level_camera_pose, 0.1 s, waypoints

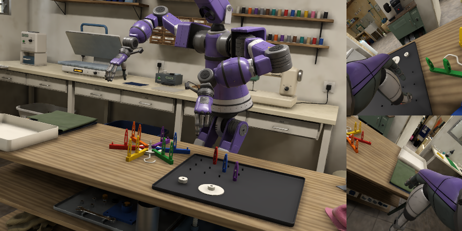R -280 268 2002, 0 100 0, -56 0 -83, 96, tips 15 -12 123, 21 106 124, 4 106 125, -13 107 122. L 129 362 1393, 0 100 -2, 12 2 99, 21, tips 14 -22 124, 15 -72 126, 6 -43 74, -10 -40 66. Base. Camera 489, 2 22 98, 100 -9 0
R430567750500600500444500417096t500500500i500500500m500500500r500500500 L532591598500600498512502599021t500500500i500500500m500500500r500500500 B500500500

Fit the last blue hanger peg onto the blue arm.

L546590584500600499527501596021
